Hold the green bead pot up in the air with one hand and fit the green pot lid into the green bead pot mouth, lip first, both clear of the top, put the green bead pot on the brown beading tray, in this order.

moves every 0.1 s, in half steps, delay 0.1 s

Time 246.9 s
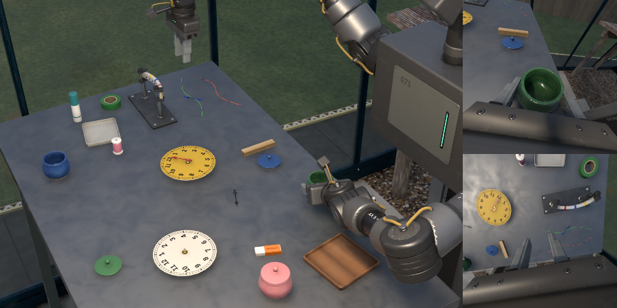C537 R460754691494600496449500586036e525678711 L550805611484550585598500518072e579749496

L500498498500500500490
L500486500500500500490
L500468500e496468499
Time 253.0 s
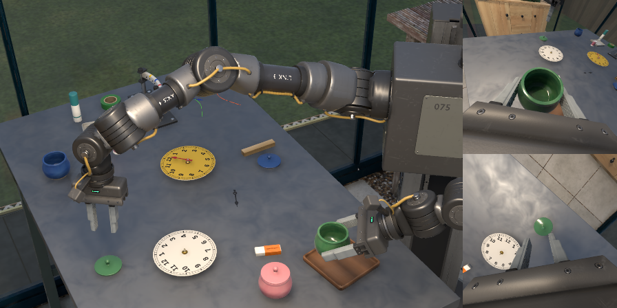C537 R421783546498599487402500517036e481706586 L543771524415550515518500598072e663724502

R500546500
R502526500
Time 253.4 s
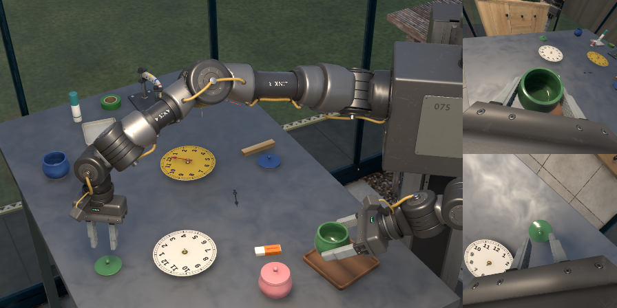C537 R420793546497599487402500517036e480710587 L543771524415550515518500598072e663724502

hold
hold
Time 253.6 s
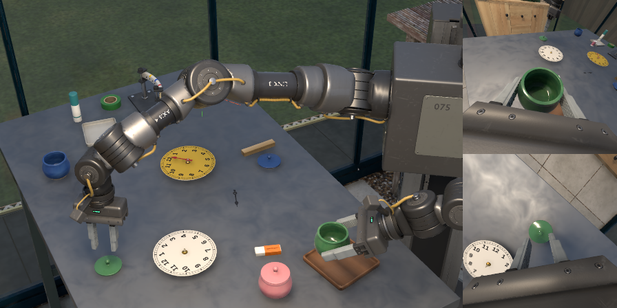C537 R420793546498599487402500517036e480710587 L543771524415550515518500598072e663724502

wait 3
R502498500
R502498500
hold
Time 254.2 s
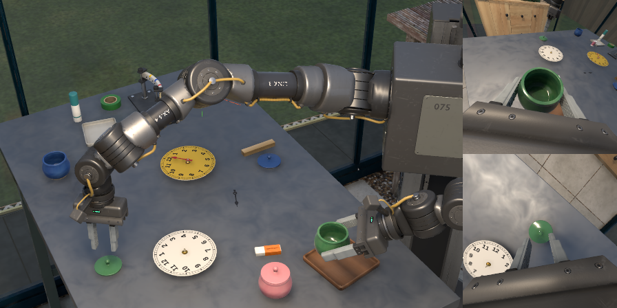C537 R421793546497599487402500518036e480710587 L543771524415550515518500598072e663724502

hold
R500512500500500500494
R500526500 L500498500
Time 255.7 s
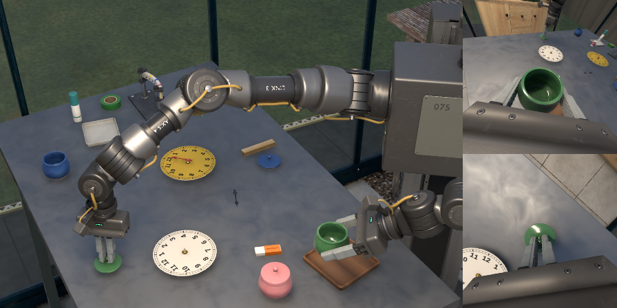C537 R420799546497599486402500518010e479714588 L542771524415550515518500598072e663724502

R520402499500492500500
R540396500502486500500
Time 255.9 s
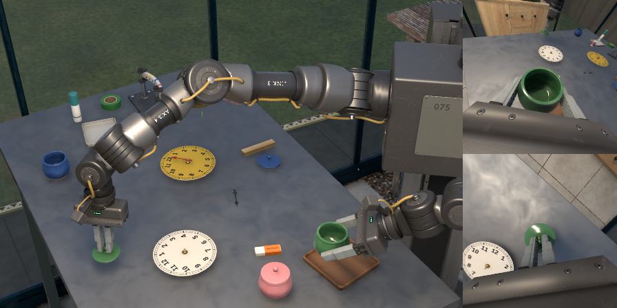C537 R421792546497599486401500517010e479711589 L542771524415550516518500598072e663724502

R573406501502478500500
R599428501502470500500
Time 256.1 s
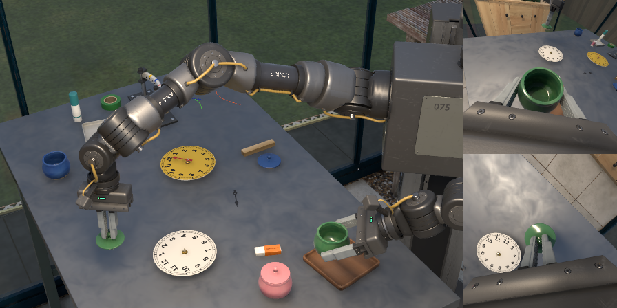C537 R429779545498599486400499509010e482698594 L543771524415550516518500598072e663724502

R616448503502462500500
R622462502502460498500
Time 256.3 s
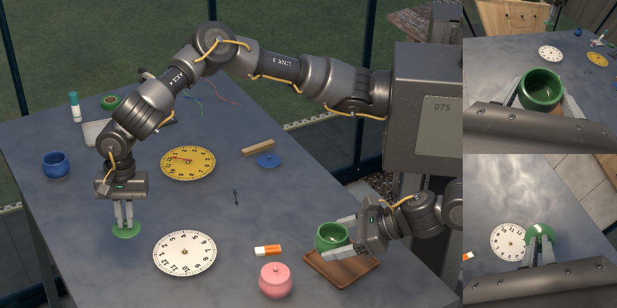C537 R438774545499599486400499499010e483695598 L543771524415550516518500598072e663724502

R624468502500460498500
R625468500500458498500e519462546
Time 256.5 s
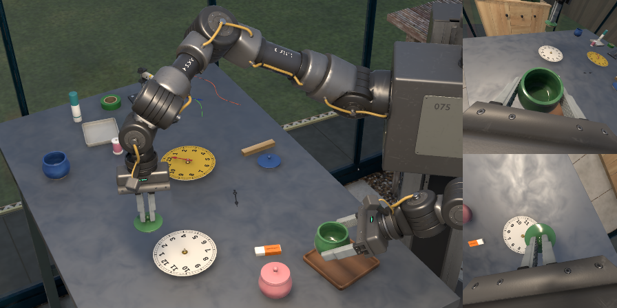C537 R450770545501599486401499484010e485690605 L543771524415550516518500598072e663724502

R626468502502458498500
R626468502502460498500
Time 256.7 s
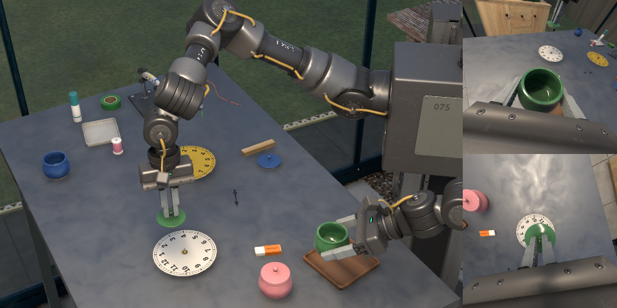C537 R464767545503599486405499469010e486686611 L542771524415550516518500598072e663724502

R626468502500460498500
R625470500500458498500
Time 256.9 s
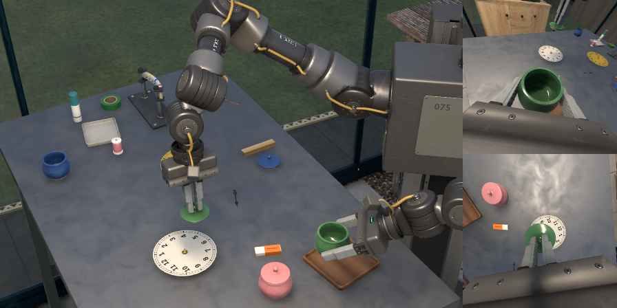C537 R477764545505599487410499456010e489682614 L543771524415550516518500598072e663724502

R625470500500458498500
R626468502502458498500
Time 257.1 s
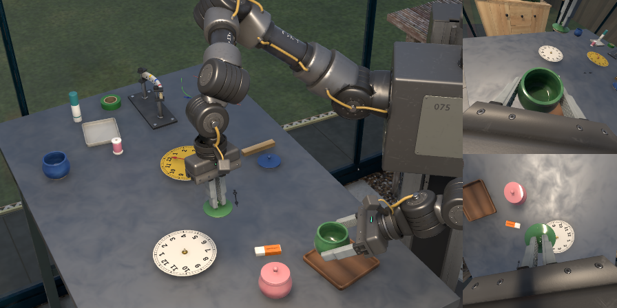C537 R490761545507599488418499443010e491679616 L543771524415550515518500598072e663724502

R626468502502460498500
R626470502500460498500
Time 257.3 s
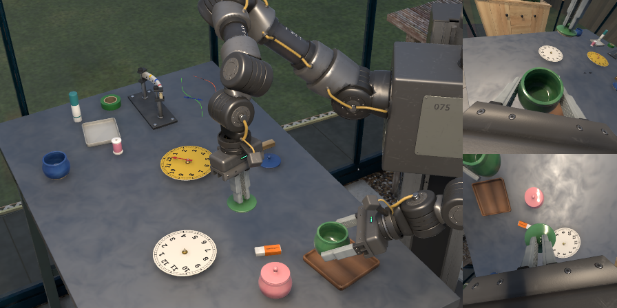C537 R503757546509599490427499431010e494676616 L543771524415550515518500598072e663724502

R626470502500458498500
R626468502502458498500
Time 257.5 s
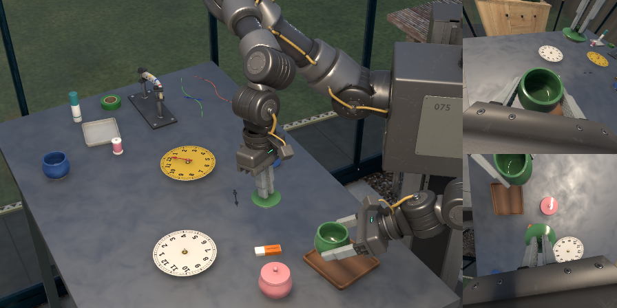C537 R519753546510599491441499419010e499670614 L543771524415550515518500598072e663724502

R627468497502458498500e527474464
R621472486500460498500e518486447
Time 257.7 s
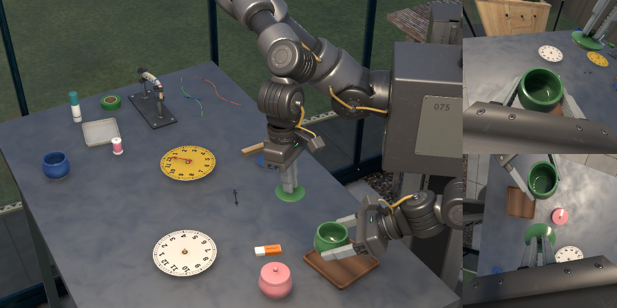C537 R529750546511599493451499413010e501667612 L543771524415550516518500598072e663724502

R601482457500464498500e516496417 L500500500
R574494426502472498500e514508393
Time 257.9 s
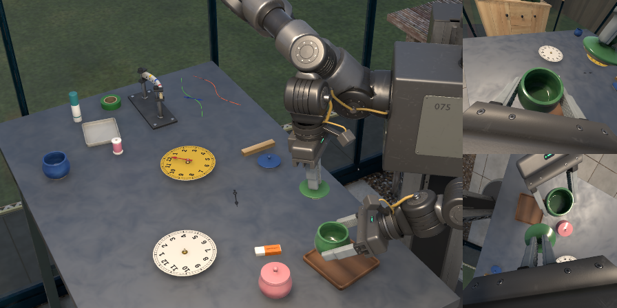C537 R541747543511599494464499407010e503666607 L543771524415550515518500598072e663724502

R535508410501484496500e508522394
R505518410e501532409
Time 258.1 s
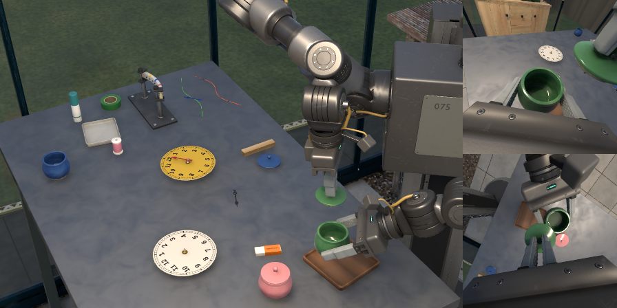C537 R547748532513599497473500404010e506667590 L543771524415550515518500598072e663724502

R493526440e495530440
R496528472498500500500e495522466
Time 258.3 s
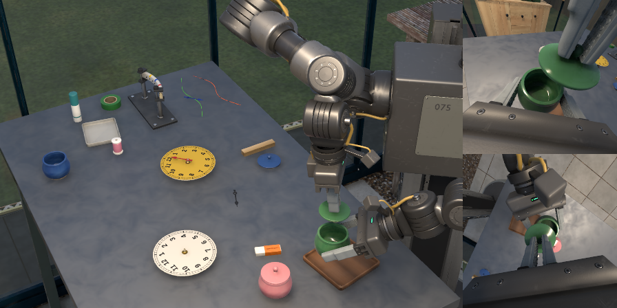C537 R546750525514599497473501404010e506670583 L543771524415550515518500598072e663724502

R499522492
R502512498
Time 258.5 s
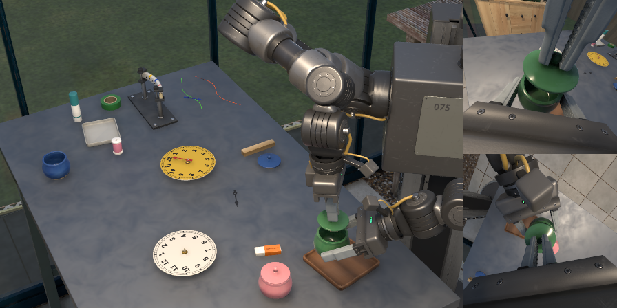C537 R546753524513599496474500404010e505672581 L542771524415550515518500598072e663724502

R502506500
hold
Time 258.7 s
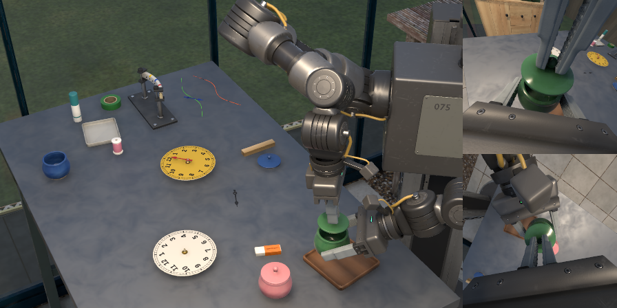C537 R546754524513599496474500404010e505672581 L543771524415550515518500598072e663724502

hold
hold
hold
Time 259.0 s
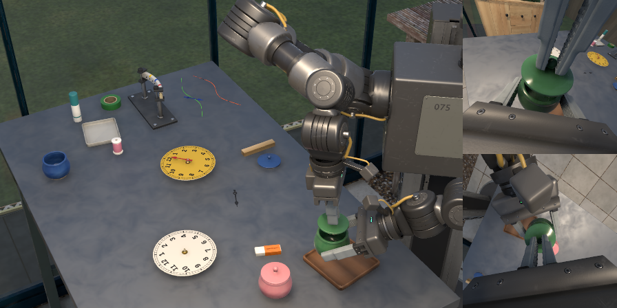C537 R546754524513599496474500404010e505672581 L543771524415550515518500598072e663724502

R502502500
R500508500
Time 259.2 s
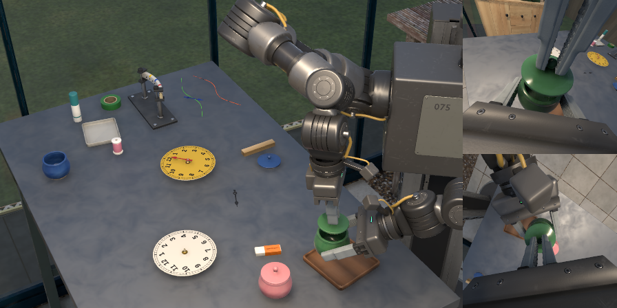C537 R546754524513599496474500404010e505672581 L543771524415550515518500598072e663724502

R500510502
R500510502
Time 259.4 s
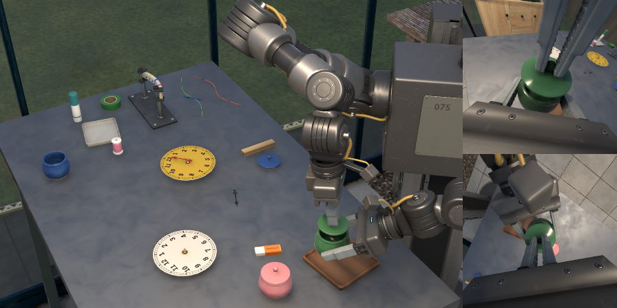C537 R546755524513599496474500404010e505672580 L543771524415550515518500598072e663724502

R502510502
R502510500
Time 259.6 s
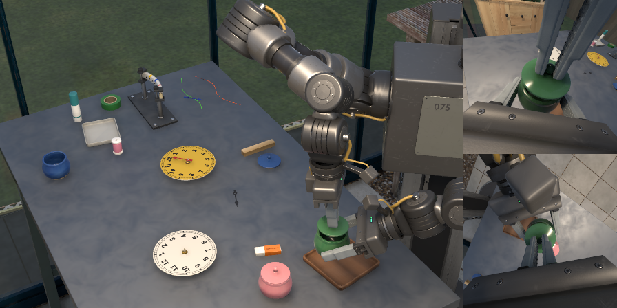C537 R546756524513599496474500404010e504673580 L543771524415550515518500598072e663724502

R500510500
R500510500
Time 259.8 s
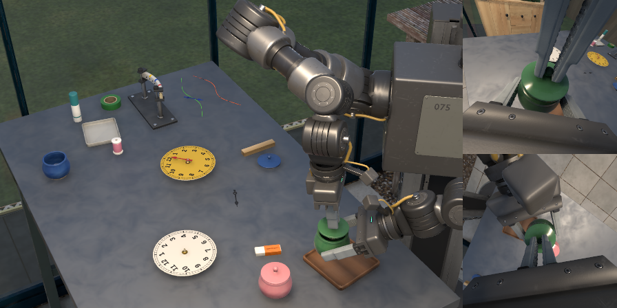C537 R547757524513599496474500404010e504673580 L543771524415550515518500598072e663724502

R500510502
R500510502
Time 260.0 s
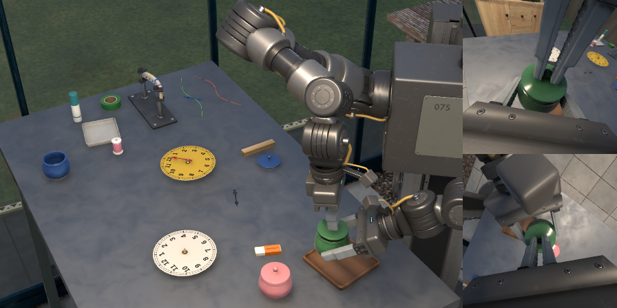C537 R546759524513599496474500404010e504674579 L543771524415550515518500598072e663724502

R500508500
R500508500
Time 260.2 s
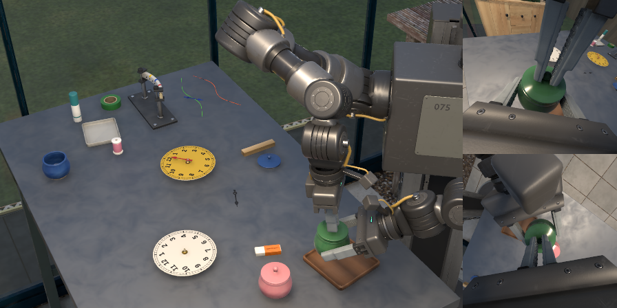C537 R546760524513599496474500404010e504674579 L543771524415550515518500598072e663724502

hold
hold
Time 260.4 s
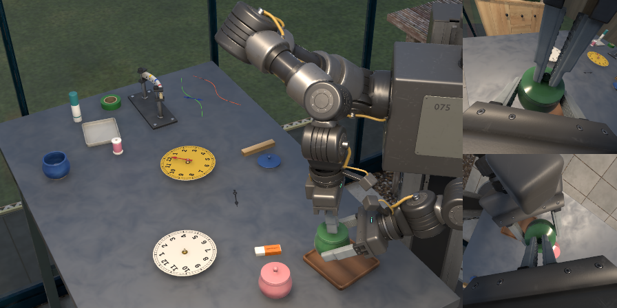C537 R546760524513599496474500404010e503675579 L543771524415550515518500598072e663724502

hold
R502502500500500500522
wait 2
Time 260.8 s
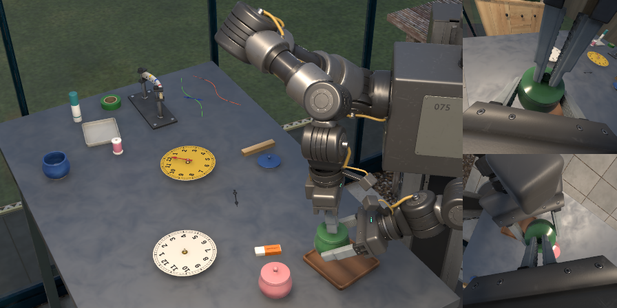C537 R546760524513599496474500404010e503675579 L543771524415550515518500598072e663724502

hold
hold
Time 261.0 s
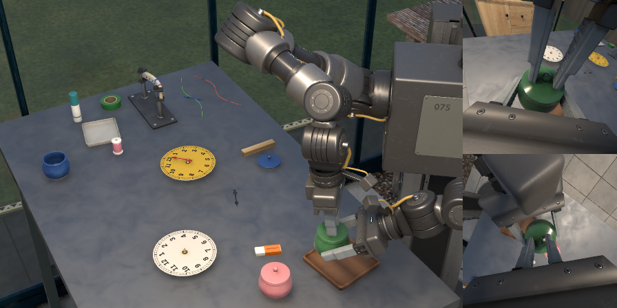C537 R546760524513599496474500404032e503675578 L543771524415550515518500598072e663724502

hold
R500492500
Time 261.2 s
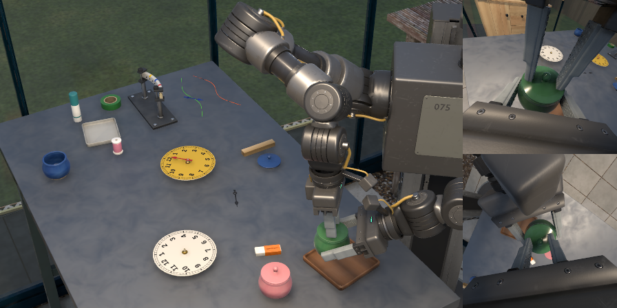C537 R546761524513599496474500404032e503675578 L543771524415550515518500598072e663724502

R500482500
R499464504
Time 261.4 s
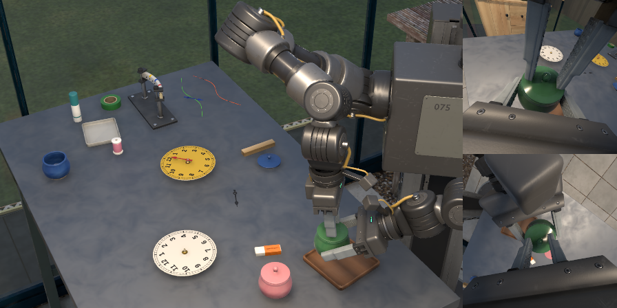C537 R546759524513599496474500404032e503675579 L543771524415550515518500598072e663724502

R497442509
R484430527 L503500508
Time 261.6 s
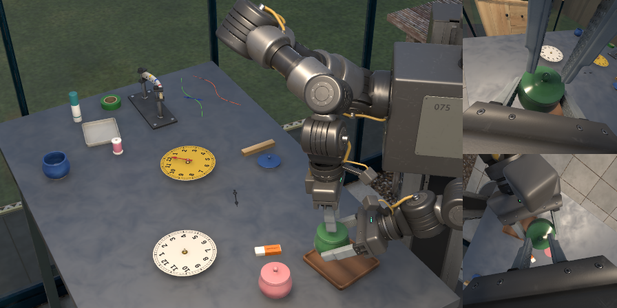C537 R546753524513599496474500404032e505672582 L543771524415550516518500598072e663724502

R464432554 L509504517500502500500
R450442572e472496585 L515512534500508500500
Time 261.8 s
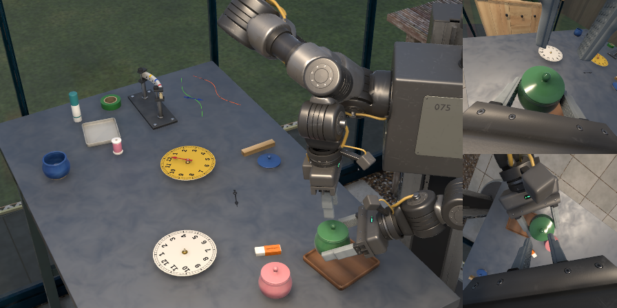C537 R544747527513599496474500404032e505670585 L543771525415550516518500598072e663724502

R450456570e471504577 L524522555500512500500
R462472554e480506558 L533534572500516500500
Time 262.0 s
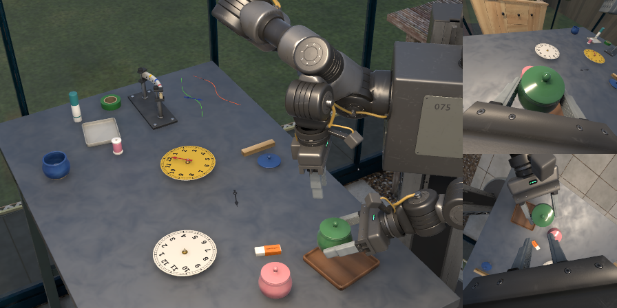C537 R537740537514599495473499404032e500670599 L546774531416550520523500597072e664725502

R477482536 L538544579500518500500
R490490518 L535554572502516500500
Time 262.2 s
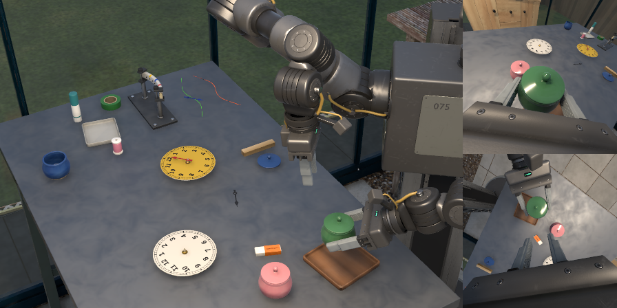C537 R534738541514599496473499404032e499671604 L550779540417550525529500596072e665729501

R497496507 L526566553502512500500
L515572530500508500500
